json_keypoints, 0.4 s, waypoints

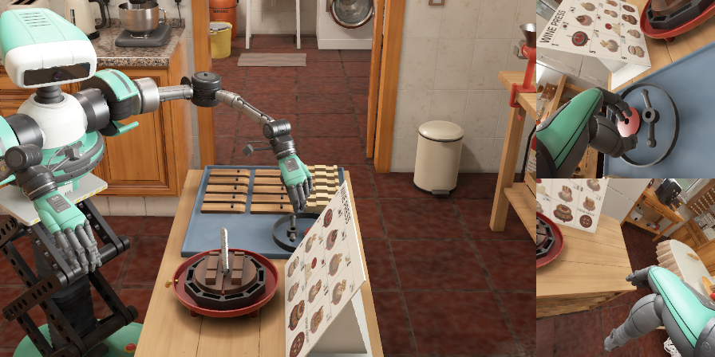R 515 -302 270, 0 0 -100, 100 0 0, 96, tips 15 -12 123, 21 106 124, 4 106 125, -13 107 122, -28 104 102. L 589 388 95, 10 14 -98, -83 56 -1, 30, tips 15 -24 124, 24 -70 125, 6 -69 125, -10 -41 65, -22 -39 59. Base. Camera 1516 -970 1030, -53 71 -46, 80 60 0
{"right": {"points": [515.5, -302.3, 389.8, 457.1, -302.2, 270.0, 573.1, -302.7, 269.6], "thumb": [15.0, -12.1, 123.1], "index": [21.1, 105.7, 124.2], "middle": [4.0, 106.4, 125.3], "ring": [-12.5, 106.8, 121.6], "little": [-28.1, 104.4, 102.2]}, "left": {"points": [576.7, 371.0, 213.0, 568.4, 402.4, 94.7, 610.2, 374.2, 95.0], "thumb": [15.1, -24.1, 124.0], "index": [24.0, -69.6, 125.0], "middle": [6.0, -69.5, 124.9], "ring": [-10.3, -40.7, 65.4], "little": [-21.8, -39.0, 59.4]}, "base": [0.0, 0.0, 0.000]}

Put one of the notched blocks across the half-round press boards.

{"right": {"points": [515.8, -302.3, 389.5, 457.3, -302.3, 269.7, 573.3, -302.8, 269.2], "thumb": [14.9, -12.0, 123.1], "index": [21.1, 105.6, 124.2], "middle": [3.9, 106.3, 125.3], "ring": [-12.6, 106.7, 121.6], "little": [-28.2, 104.3, 102.2]}, "left": {"points": [551.4, 484.6, 184.1, 561.3, 521.4, 67.5, 589.9, 480.2, 67.8], "thumb": [15.2, -24.0, 124.0], "middle": [6.0, -69.9, 124.9], "ring": [-10.3, -40.9, 64.9], "little": [-21.6, -38.6, 59.0]}, "base": [0.1, 0.0, 0.000]}
